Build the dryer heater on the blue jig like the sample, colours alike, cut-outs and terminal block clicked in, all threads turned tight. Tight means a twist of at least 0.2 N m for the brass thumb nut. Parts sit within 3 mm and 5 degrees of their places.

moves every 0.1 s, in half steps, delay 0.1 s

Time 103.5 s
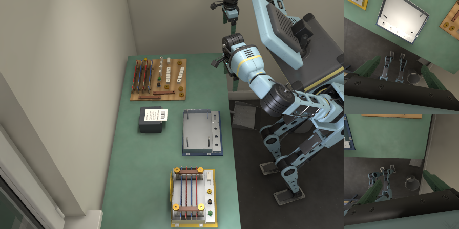C549 R553786644500600500478500598110e605751697 L546785546499600501478499597110e580746478

hold
B501498504
B503493513
B506486526
B510480539
B513475550
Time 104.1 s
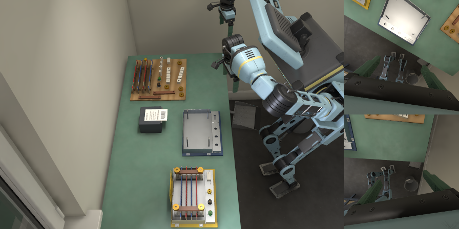C549 R547786641500600500473500596110e598751698 L545785543499600501472499596110e581746478

B515471558
B516468564
B517467566
B517467566
B516468563
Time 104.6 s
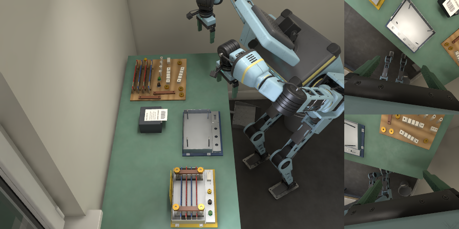C549 R519786629500600500452500588110e559751696 L540785533499600500451499587110e590746478

B514471557
B512476549
B510481538
B506487526
B503494512
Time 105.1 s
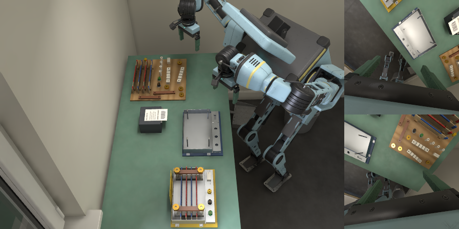C549 R500787615500600500436500577110e524751687 L537785524499600500436499577110e598746479

hold
hold
hold
hold
R489514507500498500500 L509506487
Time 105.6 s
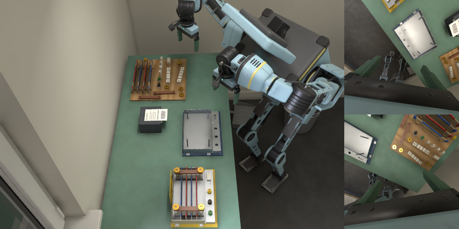C549 R499786614500600500436500576110e521751686 L538785523499600500435499576110e599746479

R480530511500494500460 L526512471
R471546518500482500460e491538515 L545520451
R463556524500472500460e498536517 L558528436
R459562527500466500500e499540519 L568532425
R457566527500464500500e502532516 L571534422
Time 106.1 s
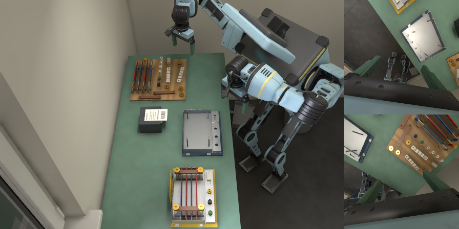C549 R492797619500600499425501566110e519759689 L548791512499600500435499576110e608749470

R456568528500462502500e505524513 L570534420
R456568528500462502460e505522511 L570534420
R456566528500462500460 L572534420
R456568528502462500461 L570534420
R457570527500462502500 L570534420e593538474
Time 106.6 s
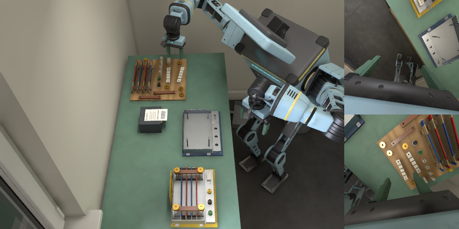C549 R480816627501600499407501536053e519766692 L567800490498600500435499576110e632759455

R461570526500464502500 L570532420e595536482
R465572525500466502500 L569532424e590536489
R470574520500468500500 L564532428e583536495
R478568512500480500500 L556526436e568528501
R487558507500492500500 L547522449
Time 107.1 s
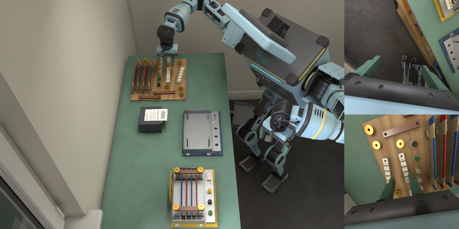C549 R470835633501600500400501505036e518770693 L585809469499600500435499576110e657769451

R495540503 L534516462
R498524500 L522510474
R500512500 L511504487
R500506500
R500502500
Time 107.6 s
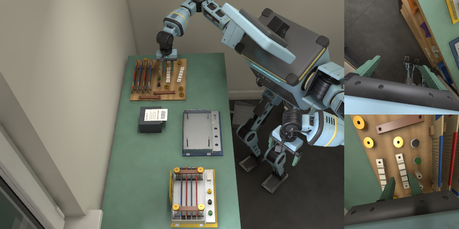C549 R469844634500600500400500503036e517772692 L592812461499600500435499576110e667774451

hold
hold
R497506503502500501500
R491514506
R493528504
R498536500
